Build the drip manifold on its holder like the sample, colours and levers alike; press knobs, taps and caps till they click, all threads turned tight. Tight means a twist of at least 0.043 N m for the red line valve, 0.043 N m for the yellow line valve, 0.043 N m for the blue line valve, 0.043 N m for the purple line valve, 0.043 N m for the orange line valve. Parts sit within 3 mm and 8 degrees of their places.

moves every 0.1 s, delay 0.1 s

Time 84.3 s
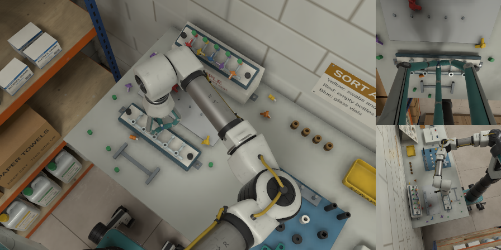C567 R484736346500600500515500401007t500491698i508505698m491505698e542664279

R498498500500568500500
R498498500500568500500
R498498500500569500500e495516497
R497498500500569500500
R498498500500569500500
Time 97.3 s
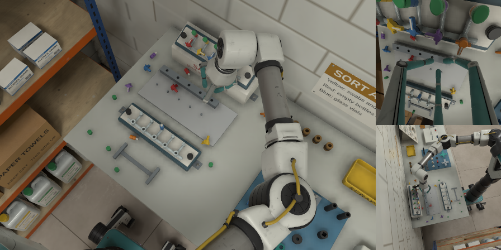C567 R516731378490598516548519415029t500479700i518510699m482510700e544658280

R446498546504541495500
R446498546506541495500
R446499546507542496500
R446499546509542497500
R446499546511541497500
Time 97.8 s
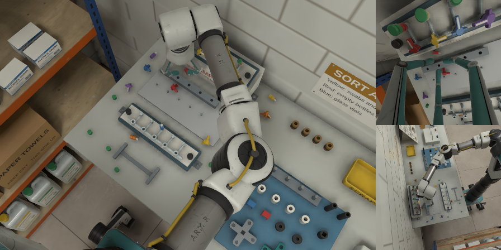C567 R493731400509596525488526404029t500479700i518510699m482511700e524655298

R446500545512540498500
R446502545514539498500
R453512540513535499500
R464528530511526499500
R477533518507517499500
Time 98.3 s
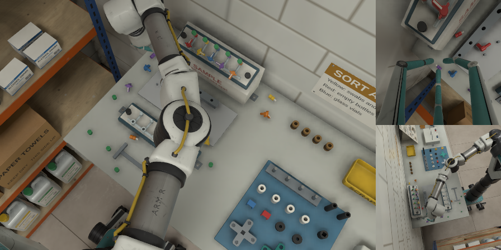C567 R475736417525592532447540426029t500479700i518510699m482511700e494654311

R489525508
hold
hold
R499499498501500500500
R499499498
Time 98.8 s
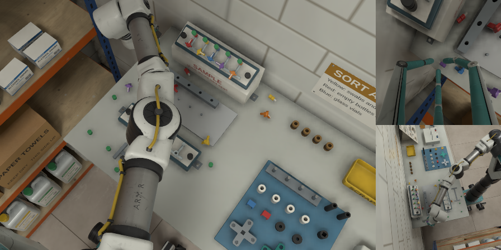C567 R473740418527591532443542429029t500479700i518510699m482511700e486656312

hold
hold
hold
hold
R499505500
R499511500500500501500
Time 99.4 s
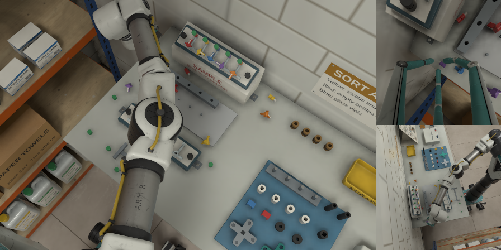C567 R473741418527591533443542429029t500479700i518510699m482511700e486657312

R499515500
R499514500
R499509499
hold
hold
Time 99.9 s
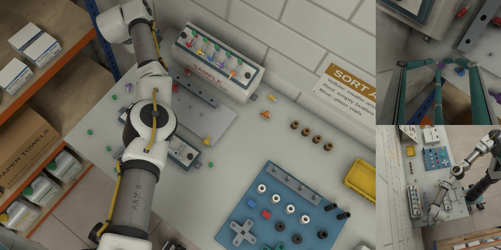C567 R473746419526591533443542429029t500479700i518510699m482510699e484659312

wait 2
Rm501500500
Ri497499501m503499501
hold
Ri497499501
Ri497499501
Ri497499501
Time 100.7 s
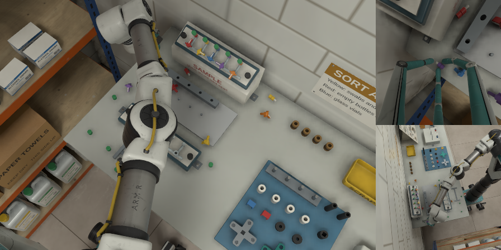C567 R473746418526591533443542429024t500479700i514508700m485508700e484659312

Ri496499501
Ri495499500
hold
Ri498499498
Ri500499499
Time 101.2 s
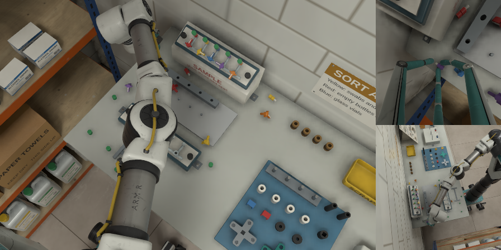C567 R473746418526591533443542429020t500479700i509506700m485508700e484659312

hold
hold
Ri498499500m505498500
hold
Rm505499500
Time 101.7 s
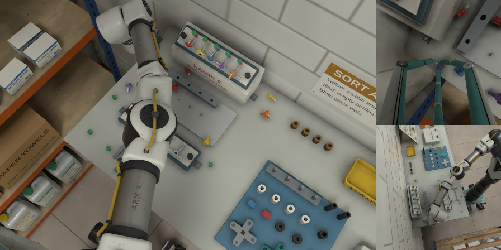C567 R473746418526591533443542429018t500479700i510505700m487507700e484659312

Ri496498499m506499499
Ri494498499m508499498
Rm509499498
Ri493499498m509499497
Ri491500497
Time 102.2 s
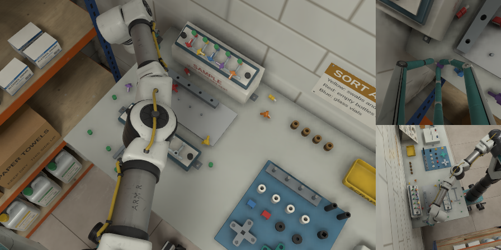C567 R473746418526591533443542429017t500479700i510504700m489507700e484659312

Ri491501497
hold
hold
R499482499
R501466498500499500500
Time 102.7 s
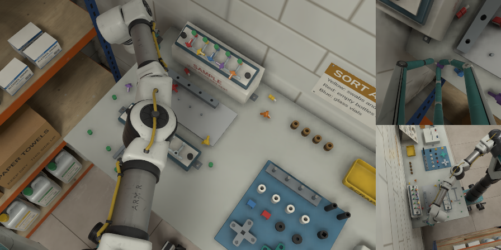C567 R473745418526591533443542429017t500479700i509504700m489507700e484659312

R510455490497493500500
R522456479494484500500
R537468465490474500500
R548481456488467501500
R555492450487462501500
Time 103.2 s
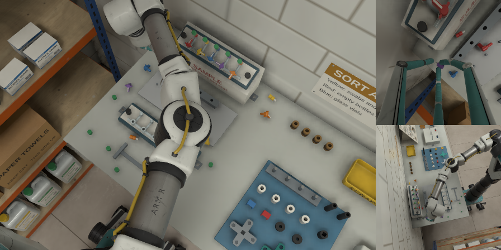C567 R483731410519593530462535414017t500479700i509504700m488507700e508654307

R557496448488460502500
R557498447489458503500
R556498448490458503500e557509453
R555499449492458504500
R554498450494458505500
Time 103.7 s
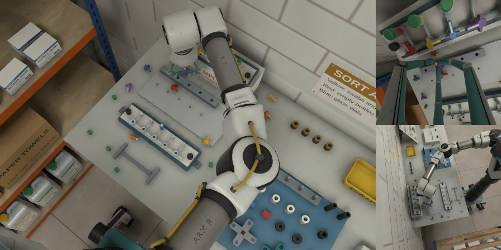C567 R506730388501598522516521404017t500479700i509504700m488507700e536656289

R555498449495458505500
R556499449497458506500
R555499449499457507500
R555499450500458508500
R554502450502458508500
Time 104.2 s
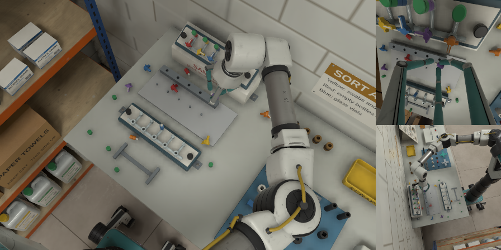C567 R528730367482598512567521429017t500479700i509504700m488507700e551658269

R553504453503460508500
R549512455504463508500
R544519459505466508500
R539525464505470508500
R533528469505475507500
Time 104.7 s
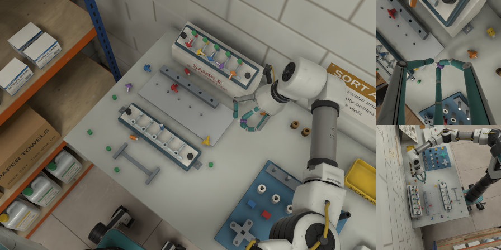C567 R548736349466594504590534472017t500479700i509504700m488507700e556661258

R522529479503483504500
R511526488502491502500
R502518495
hold
hold
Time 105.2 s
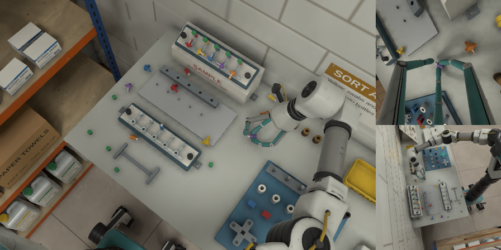C567 R554745344461592501591539487017t500479700i509504700m488507700e555665258

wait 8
R498498500
hold
hold
R498499500
R498500500
hold
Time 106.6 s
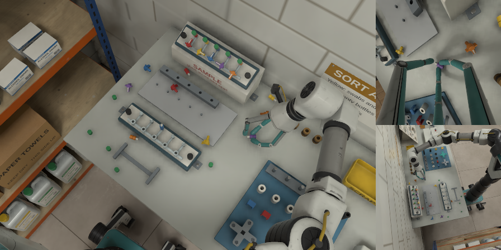C567 R554746344462592501591538486017t500479700i509504700m488507700e555665258

hold
hold
Ri503502499m496502500
Rm497502499
hold
Ri504502500m496502500
